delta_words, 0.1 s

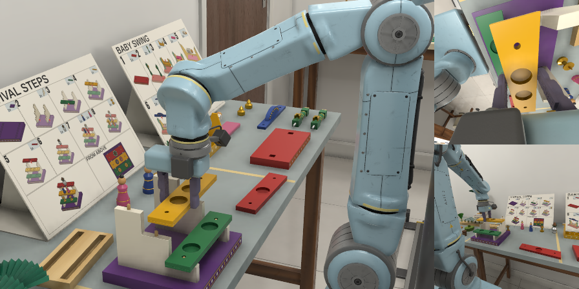R -45 480 940, 1 100 0, -93 0 37, 45. Camera 617, 0 37 93, 100 0 0

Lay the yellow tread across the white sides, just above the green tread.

R left 14 down 8 near 7 tipaway 0 close 10
